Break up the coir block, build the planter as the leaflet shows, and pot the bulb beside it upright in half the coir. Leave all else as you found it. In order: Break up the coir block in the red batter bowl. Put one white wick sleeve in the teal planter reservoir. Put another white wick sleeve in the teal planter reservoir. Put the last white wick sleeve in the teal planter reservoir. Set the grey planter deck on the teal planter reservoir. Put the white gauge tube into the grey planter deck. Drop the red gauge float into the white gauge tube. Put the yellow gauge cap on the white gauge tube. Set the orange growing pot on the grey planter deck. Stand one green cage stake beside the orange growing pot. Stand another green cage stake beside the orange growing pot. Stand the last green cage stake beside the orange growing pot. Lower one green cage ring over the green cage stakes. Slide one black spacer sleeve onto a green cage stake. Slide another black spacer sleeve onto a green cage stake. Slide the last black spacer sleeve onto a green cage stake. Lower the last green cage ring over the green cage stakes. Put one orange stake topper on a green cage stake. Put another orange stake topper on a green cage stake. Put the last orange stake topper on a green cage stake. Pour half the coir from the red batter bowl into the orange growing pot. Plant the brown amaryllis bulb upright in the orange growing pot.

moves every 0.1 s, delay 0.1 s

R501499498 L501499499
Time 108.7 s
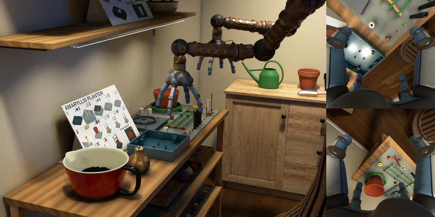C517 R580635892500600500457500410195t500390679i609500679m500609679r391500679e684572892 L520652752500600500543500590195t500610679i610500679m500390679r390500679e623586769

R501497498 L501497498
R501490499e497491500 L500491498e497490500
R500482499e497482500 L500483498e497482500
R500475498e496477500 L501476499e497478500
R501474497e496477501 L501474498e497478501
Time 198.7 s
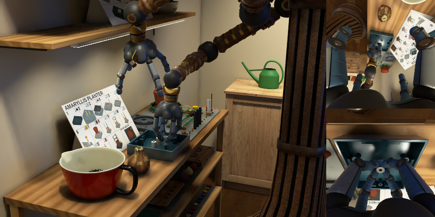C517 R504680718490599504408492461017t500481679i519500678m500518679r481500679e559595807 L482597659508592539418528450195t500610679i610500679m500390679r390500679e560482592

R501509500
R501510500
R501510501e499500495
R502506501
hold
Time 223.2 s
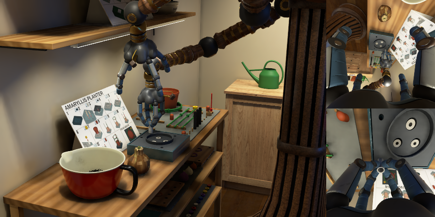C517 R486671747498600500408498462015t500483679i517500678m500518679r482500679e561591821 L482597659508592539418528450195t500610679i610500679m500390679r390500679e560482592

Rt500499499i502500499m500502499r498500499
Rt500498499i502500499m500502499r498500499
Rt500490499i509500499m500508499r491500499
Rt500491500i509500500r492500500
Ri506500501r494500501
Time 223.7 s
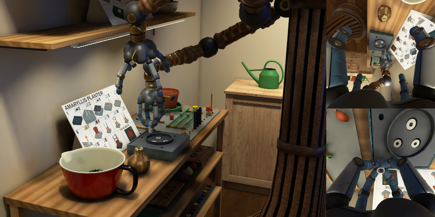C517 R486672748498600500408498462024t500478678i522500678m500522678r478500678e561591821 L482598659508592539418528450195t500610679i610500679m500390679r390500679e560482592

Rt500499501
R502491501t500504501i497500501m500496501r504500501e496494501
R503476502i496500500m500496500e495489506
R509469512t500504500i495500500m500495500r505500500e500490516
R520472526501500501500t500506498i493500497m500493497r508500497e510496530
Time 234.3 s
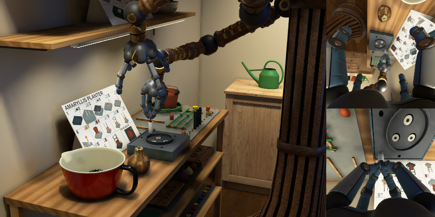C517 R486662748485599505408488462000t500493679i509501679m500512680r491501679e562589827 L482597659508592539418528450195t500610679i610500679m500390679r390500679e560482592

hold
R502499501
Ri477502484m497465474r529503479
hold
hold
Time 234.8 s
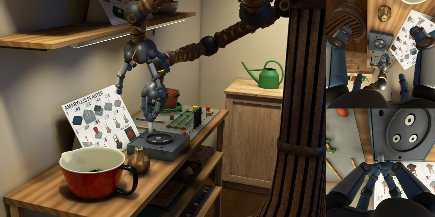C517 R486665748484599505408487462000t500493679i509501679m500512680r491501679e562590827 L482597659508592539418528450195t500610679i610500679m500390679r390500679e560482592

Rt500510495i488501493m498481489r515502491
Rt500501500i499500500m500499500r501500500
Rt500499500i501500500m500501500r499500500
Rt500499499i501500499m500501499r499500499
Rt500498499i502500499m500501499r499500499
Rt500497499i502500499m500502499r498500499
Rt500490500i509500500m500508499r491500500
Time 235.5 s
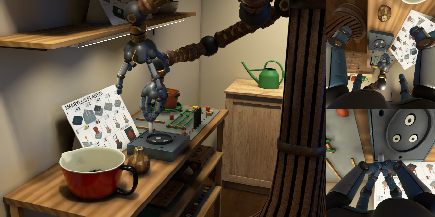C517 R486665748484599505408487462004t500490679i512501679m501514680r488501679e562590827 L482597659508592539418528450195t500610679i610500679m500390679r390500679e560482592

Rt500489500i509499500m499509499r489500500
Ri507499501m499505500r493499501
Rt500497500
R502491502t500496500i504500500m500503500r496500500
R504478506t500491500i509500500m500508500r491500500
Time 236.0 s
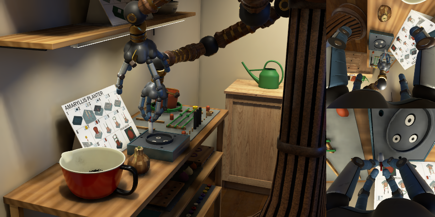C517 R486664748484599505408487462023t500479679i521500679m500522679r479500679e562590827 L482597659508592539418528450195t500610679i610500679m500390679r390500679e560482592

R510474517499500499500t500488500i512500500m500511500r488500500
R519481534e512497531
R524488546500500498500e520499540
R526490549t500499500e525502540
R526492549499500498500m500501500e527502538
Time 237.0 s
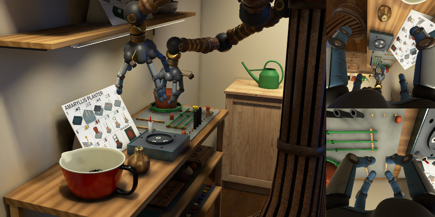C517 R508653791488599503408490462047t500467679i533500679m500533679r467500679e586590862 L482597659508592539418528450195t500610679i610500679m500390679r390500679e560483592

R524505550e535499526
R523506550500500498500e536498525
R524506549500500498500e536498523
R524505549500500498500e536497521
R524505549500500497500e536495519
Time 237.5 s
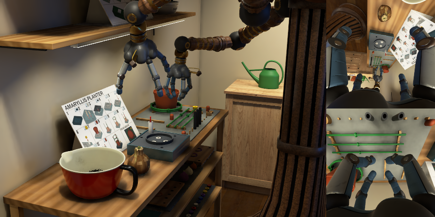C517 R519656815491600502408493462047t500467679i533500679m500533679r467500679e608590877 L482597659508592539418528450195t500610679i610500679m500390679r390500679e560483592

R523505550e535494517
R523506550500500498500e535494515
R524507549499500498500e534494513
R523508548499500498500e532494511
R522511548500500498500e530495509
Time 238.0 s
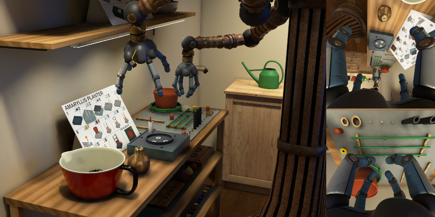C517 R532660843495600501408495461047t500467679i533500679m500533679r467500679e630588887 L482597659508592539418528450195t500610679i610500679m500390679r390500679e560483592

R521514548500500498500e527496507
R521517547e525497505
R521519547500500498500e523498503
R521520547e520498502
R518523540500500499500
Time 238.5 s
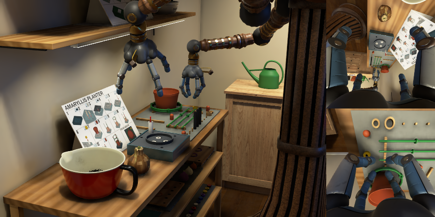C517 R544669872499600500408499461047t500467679i533500679m500533679r467500679e646586890 L482597659508592539418528450195t500610679i610500679m500390679r390500679e560483592

R513527529
R508522516
R504510506
hold
hold
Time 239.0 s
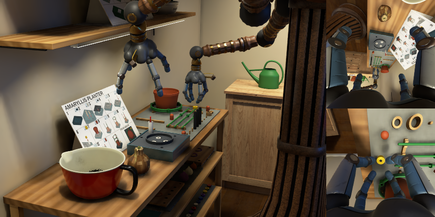C517 R549679883499600499408499461047t500467679i533500679m500533679r467500679e652588889 L482597659508592539418528450195t500610679i610500679m500390679r390500679e560483592

hold
hold
R501510500500500499500
R501519500
R502521499
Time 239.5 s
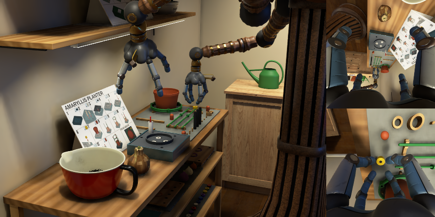C517 R549681883500600500408500461047t500467679i533500679m500533679r467500679e651588889 L482597659508592539418528450195t500610679i610500679m500390679r390500679e560483592

R502517500
R502513500
R502510500e497502499
hold
hold
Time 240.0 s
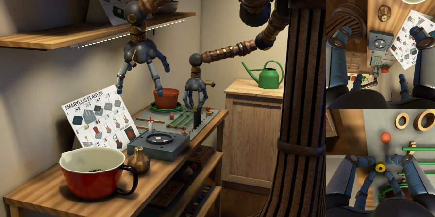C517 R549690882500600500408500461047t500467679i533500679m500533679r467500679e650592887 L482597659508592539418528450195t500610679i610500679m500390679r390500679e560483592

hold
Rt500505500i495500500m500495500r505500500
hold
Rt500505500i495500500m500495500r505500500
R501501500t500505500i494500500m500495500r506500500
Rt500505500i495500500m500495500r506500500
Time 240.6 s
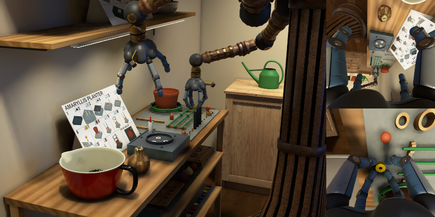C517 R549690882500600500408500461036t500472679i528500679m500528679r470500679e650592887 L482597659508592539418528450195t500610679i610500679m500390679r390500679e560483592

Rt500505500i494500500m500495500r506500500
Rt500505500i494500500m500494500r507500499
Rt500505500i494500500m500494500r508500499
Rt500500499i499500500m500499500r508500499
Rt500502499i497500499m501497499r503500499
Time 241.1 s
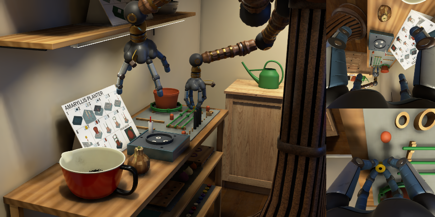C517 R549690882500600500408500461025t500478680i522500680m499523680r476500680e650592887 L482597659508592539418528450195t500610679i610500679m500390679r390500679e560483592

Rt500510495i486500493m501486493r513500493
Rt500517491i475500486m500475486r523500486
Rt500521488i469500480m500469480r529500481
Rr528500482
hold
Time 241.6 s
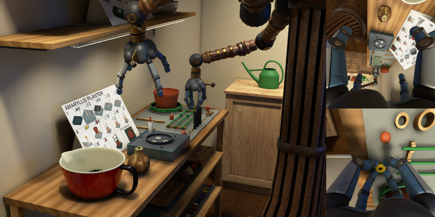C517 R549690882500600500408500461023t500479679i521500679m500521679r478500679e650592887 L482597659508592539418528450195t500610679i610500679m500390679r390500679e560483592

Rm501471482
R501492500
R501476499
R496467490
R489469473
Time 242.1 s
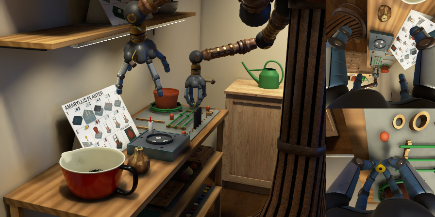C517 R549684882500600500408500461022t500479679i520500679m500521679r478500679e650590888 L482597659508592539418528450195t500610679i610500679m500390679r390500679e560483592

R484473461e479495501
R481475456e474496500
R480477455e471499498
R480481453e468502495
R480483453e466502493
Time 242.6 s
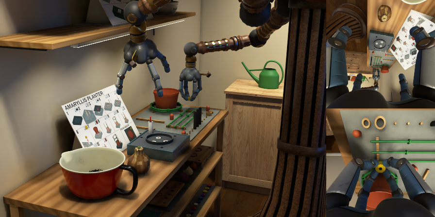C517 R539670859500600500408500461022t500479679i520500679m500521679r478500679e640588889 L482598659508592539418528450195t500610679i610500679m500390679r390500679e560483592

R479485453e463503490
R478488453e462503488
R478489453e460503486
R478490452e460503484
R478490452e459503481
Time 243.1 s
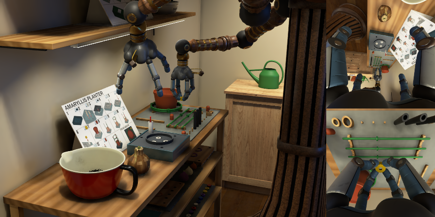C517 R527663836500600500408500461022t500479679i520500679m500521679r478500679e620589883 L482597659508592539418528450195t500610679i610500679m500390679r390500679e560483592

R478489452e459501479
R478489452e459500477
R478489453e459499475
R478489453e459498473
R478489452e460496471
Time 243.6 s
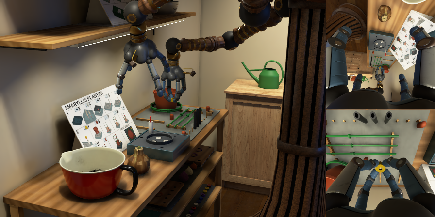C517 R514658809501600500408501461022t500479679i520500679m500521679r478500679e597589871 L482598659508592539418528450195t500610679i610500679m500390679r390500679e560483592

R478490452e461495469
R478491452i470501481m500471482r527499484e462495467
R478493452e464495465
R479495452e466494463
R479497452e468494461
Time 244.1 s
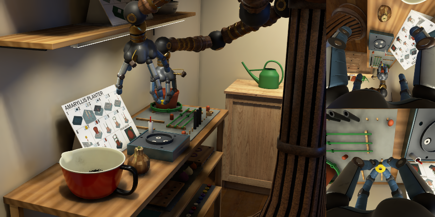C517 R500653779501600500408501461022t500479679i520500679m499521679r478500679e576587854 L482597659508592539418528450195t500610679i610500679m500390679r390500679e560483592

R479500452e470495458
R479501451e472494455
R481505454e476495456
R483509461e481497460
R489509474
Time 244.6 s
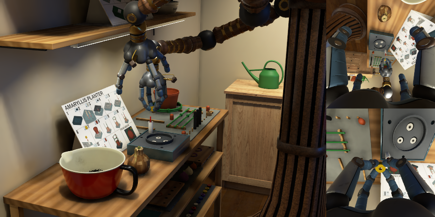C517 R489654755501600500408501461022t500479679i520500679m499521679r478499679e560583831 L482597659508592539418528450195t500610679i610500679m500390679r390500679e560482592

R496504490
hold
R502499502
hold
hold
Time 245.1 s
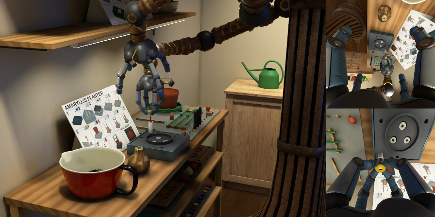C517 R485656748500600500408500461022t500479679i520500679m499521679r478499679e557583824 L482597659508592539418528450195t500610679i610500679m500390679r390500679e560482592

R501507500
R502514500
R502514501
R502511501
R502508501
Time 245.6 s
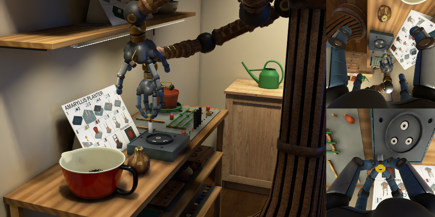C517 R485662747500600500408500461022t500479679i520500679m499521679r478499679e558585823 L482598659508592539418528450195t500610679i610500679m500390679r390500679e560482592

R502506500
R501505500
R501506501
R502506501
R502506501
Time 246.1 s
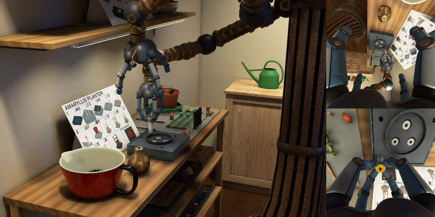C517 R485666747500600500408500461022t500479679i520500679m499521679r478499679e559587822 L482597659508592539418528450195t500610679i610500679m500390679r390500679e560482592

R501507500t501520489i470500481m502471482
R501508500
R502505500e498498497
hold
hold
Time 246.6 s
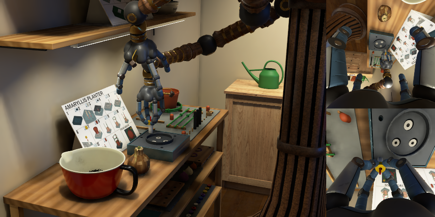C517 R485669747500600500408500461022t500479679i520500679m500521679r478500679e559588821 L482597659508592539418528450195t500610679i610500679m500390679r390500679e560482592

Rt501515492i477500486m501477487r521500488
Rt500505497i492500496m500492496r507500496
Rt500499500i501500500m500501500r499500500
Rt500499500i501500500m500501500r499500500
Rt500498500i502500500m500502500r499500500
Rt500498500i502500500m500502500r498500500
R501500501t500495499i506500499m500505499r495500499
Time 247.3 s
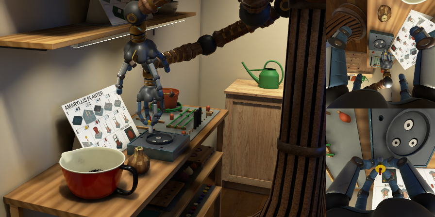C517 R485669747500600500408500461028t500476679i523500679m500524679r476500679e559588821 L482598659508592539418528450195t500610679i610500679m500390679r390500679e560482592

Rt500492500i509500500m500508500r491500500
Ri508500500m500507500r494500500
hold
R502496500
R502483500
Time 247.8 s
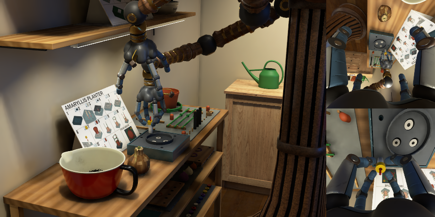C517 R485669747500600500408500461044t500468679i532500679m500532679r469500679e559588821 L482597659508592539418528450195t500610679i610500679m500390679r390500679e560482592

R502470502t500498500i502500500m500502500r497500500
R504470511t500492500i508500500m500508500r492500500
R508477521t500487500i513500500m500513500r486500500
R513485535t500483500i517500500m500517500r483500500e510497529
R516492546t500483500i518500500m500518500r482500500e516500536
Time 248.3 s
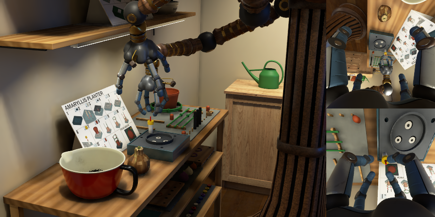C517 R487658752500600500408500461058t500461679i538500679m500538679r462500679e560585828 L482598659508592539418528450195t500610679i610500679m500390679r390500679e560482592

R517496551t500482500i519500500m500519500r481500500e520502537
R517497551t500483500i519500500m500519500r481500500e522503535
R516498551t500482500i519500500m500519500r481500500e523502533
R516498550t500483500i518500500m500519500r481500500e524501532
R515498550t500482500i518500500m500519500r481500500e524499530
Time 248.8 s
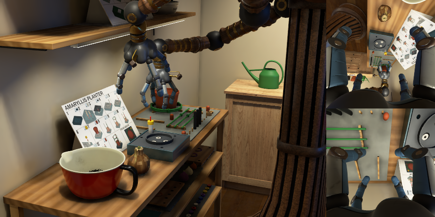C517 R495655779499600499408499461113t500433679i566500679m500566679r434500679e573587850 L482597659508592539418528450195t500610679i610500679m500390679r390500679e560483592

R514499551t500483500i518500500m500519500r482500500e525499528
R513500552t500482500i519500500m500518500r482500500e525499526
R513501552t500486499i515500499m500514499r486500499e525498525
R512501552e524497523
R511501552e524496521
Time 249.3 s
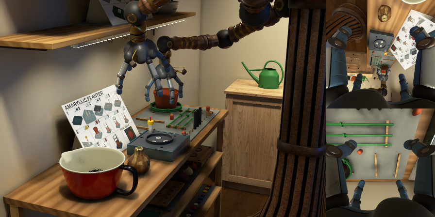C517 R503655810500600499408500461171t500404679i595500679m500595679r405500679e589587867 L482597659508592539418528450195t500610679i610500679m500390679r390500679e560483592

R511501551t500499500r498500500e524496519
R511501551e523496518
R510502552e522496516
R508502552501501500500e519494514
R505501552e515493512
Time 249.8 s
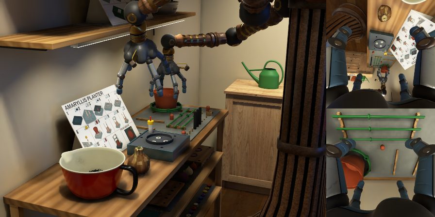C517 R507656836500600499408500461175t500402679i597500679m500597679r402500679e603585878 L482597659508592539418528450195t500610679i610500679m500390679r390500679e560483592

R501501552e511492510
R497501552e505491507
R495501551e501491505
R494501551e498491504
R493500549e496491502
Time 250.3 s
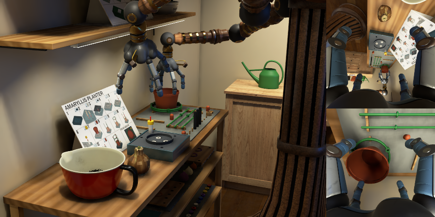C517 R506657867500600500408500462175t500402679i597500679m500597679r402500679e609580884 L482598659508592539418528450195t500610679i610500679m500390679r390500679e560483592

R496499530
R500500509
hold
R502499499
hold
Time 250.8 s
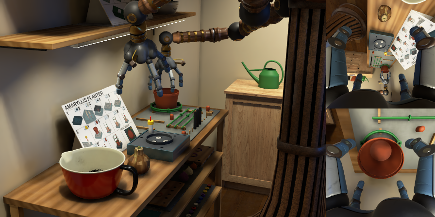C517 R504658878500600500408500462175t500402679i597500679m500597679r402500679e609578884 L482597659508592539418528450195t500610679i610500679m500390679r390500679e560483592

hold
hold
hold
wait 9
R502510499
R503520499
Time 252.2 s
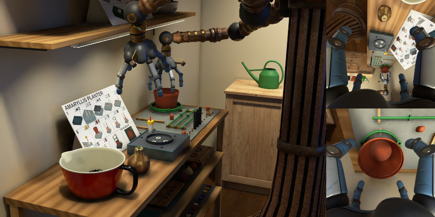C517 R505658878500600500408500462175t500402679i597500679m500597679r402500679e609578884 L482597659508592539418528450195t500610679i610500679m500390679r390500679e560483592

R503520499
R502513501
R502507500
hold
hold
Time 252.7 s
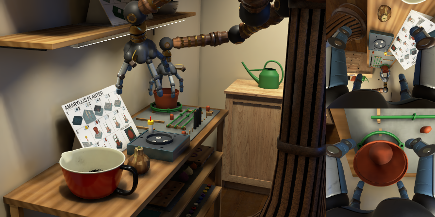C517 R505666878500600500408500462175t500402679i597500679m500597679r402500679e609582882 L482597659508592539418528450195t500610679i610500679m500390679r390500679e560483592

Rt500504500i497500500m500497500r503500500
Rt500507500i494500500m500494500r506500500
Rt500506500
Ri494500500m500494500r506500500
Ri494500500m500494500r506500500
Rt500501500i494500500m500494500r506500500
R501499500t500502500i494500500m500494500r506500500
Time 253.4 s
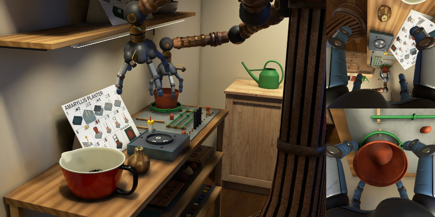C517 R505666878500600500408500462161t500409679i589500679m500589679r410500679e609582882 L482597659508592539418528450195t500610679i610500679m500390679r390500679e560483592

Rt500504500i494500500m500494500r506500500
Rt500504500i494500500m500494500r506500500
Rt500504500i499500500m500499500r501500500
Rt500504500
Rt500505500
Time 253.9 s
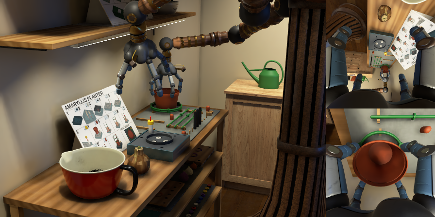C517 R505666877500600500408500462150t500414679i585499678m500584678r415499678e609582882 L482597659508592539418528450195t500610679i610500679m500390679r390500679e560483592

Rt500502501i493501501m500493501r507501501
Rt500506501i487500501m500486501r513500501
Rt500510500i481500500m500480500r519500500
Rt500511500
hold
Rr518501500
R502497500
R503485498
R504473494e501488507
R512475479e506492507
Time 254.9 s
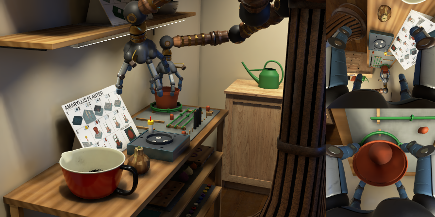C517 R505662877500600500408500462147t500415679i583499679m500582679r417499679e609582883 L482597659508592539418528450195t500610679i610500679m500390679r390500679e560483592

R519484463e509502503
R523489455e510507501
R523490455e509507500
R523490454e506508498
R522490454e503508497
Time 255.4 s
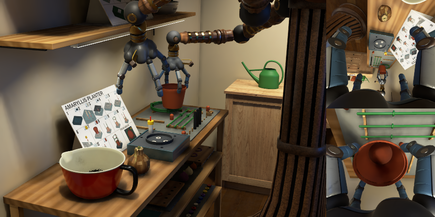C517 R516654855499600501408500462147t500415679i583499679m500582679r417499679e616582886 L482597659508592539418528450195t500610679i610500679m500390679r390500679e560483592

R521491453e499507496
R519491453e495506495
R515490453
R512489452
R509489452i482498500m498483500r518502500
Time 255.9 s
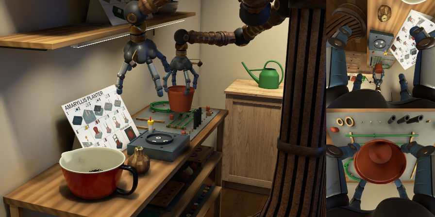C517 R524649832499600501408500462147t500415679i583501679m501581679r417499679e615586883 L482597659508592539418528450195t500610679i610500679m500390679r390500679e560483592

R505490452
R502489452e471498486
R499489452e464483490
R496488451i482497500e460482487
R493488451e461492479
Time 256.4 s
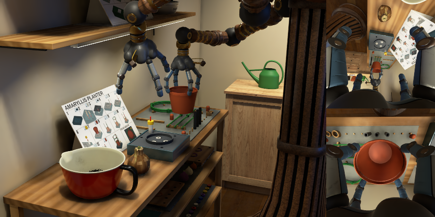C517 R526643803500600501407500462147t500415679i583501679m501581679r417499679e601585877 L482598659508592539418528450195t500610679i610500679m500390679r390500679e560483592

R490489451e463498473
R489491452e464499470
R488494452e465499468
R487496452e466499466
R486498452i482496500m497483500r518503500e468499464
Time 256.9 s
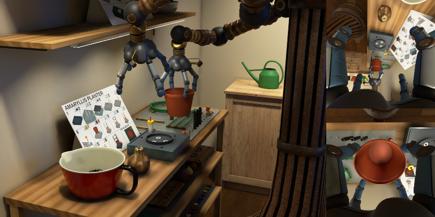C517 R519639775500600501407501462147t500415679i583500679m501581679r417499679e580582862 L482598659508592539418528450195t500610679i610500679m500390679r390500679e560483592

R485500453e470499462
R484503454e472498461
R483505454e475498460
R481507455e477498459
R480509455e478498457
